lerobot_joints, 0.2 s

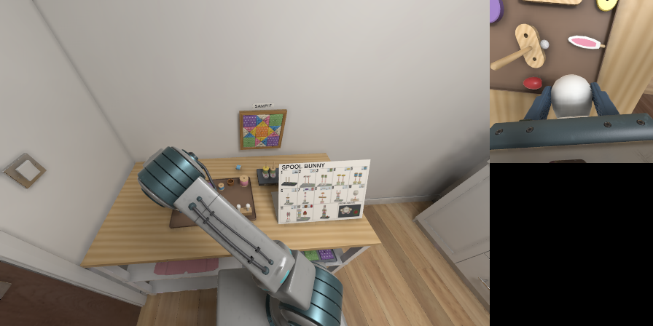R joints -60 51 -24 90 32 45 97, 467 410 862, -2 6 -100, -97 -25 1, 58. Torso joints 546. Base. Camera 5 145 1561, 71 -5 -70, -7 -100 0
{"j1.pos": -59.7, "j2.pos": 51.1, "j3.pos": -23.7, "j4.pos": 89.6, "j5.pos": 31.8, "j6.pos": 44.8, "j7.pos": 96.6, "grip.pos": 53, "t1.pos": 546.5, "forward.pos": 0.0, "left.pos": 0.0, "turn_left.pos": 0.0}

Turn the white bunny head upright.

{"j1.pos": -51.5, "j2.pos": 47.9, "j3.pos": -15.8, "j4.pos": 93.9, "j5.pos": 39.5, "j6.pos": 40.2, "j7.pos": 85.9, "grip.pos": 44, "t1.pos": 546.8, "forward.pos": 0.0, "left.pos": 0.0, "turn_left.pos": 0.0}
